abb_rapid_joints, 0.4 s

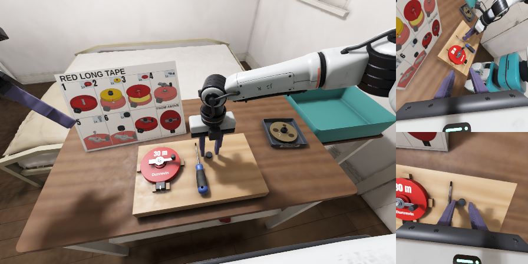R joints 96 24 -114 94 -86 68 -112, 458 -97 854, 0 0 -100, 2 -100 0, 40. L joints 81 57 -69 71 126 -102 -23, 469 273 1050, -23 -66 -71, -62 -46 63, 46. Torso joints 380. Base. Head -8 50. Camera 146 -11 1345, 64 -9 -77, -14 -99 0
T_ROB_R: MoveAbsJ [95.6,23.5,-114.1,94.2,-86.0,68.1,-112.2], vmax, fine, tool0;
T_ROB_R: g_MoveTo 40.3;
T_ROB_L: MoveAbsJ [80.7,56.5,-68.8,71.2,126.0,-102.1,-22.8], vmax, fine, tool0;
T_ROB_L: g_MoveTo 45.9;
Set_torso [379.9];
Set_base [0.0,0.0,0.0];
Set_head [-8.0,50.0];

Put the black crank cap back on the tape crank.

T_ROB_R: MoveAbsJ [93.7,22.9,-114.9,93.3,-87.7,66.6,-112.0], vmax, fine, tool0;
